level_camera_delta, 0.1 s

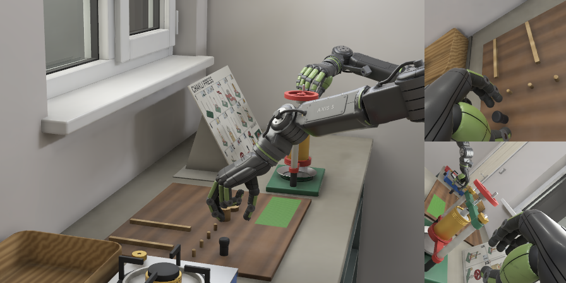R 304 381 2001, -44 80 -41, -36 -57 -73, 30, tips 15 25 124, 21 69 125, 4 70 125, -12 70 122, -28 72 109. L 56 499 1325, 0 100 0, 100 0 3, 38, tips 15 -21 125, 24 -73 125, 6 -73 125, -10 -40 66, -21 -39 59. Base. Camera 588, 1 25 97, 100 -2 0

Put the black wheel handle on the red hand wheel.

R500500500500500500501t500500500i500501500m500500500l500500500 L489512470499498501499t500500500i500500500m500500500r500499500l500500500 B500500500
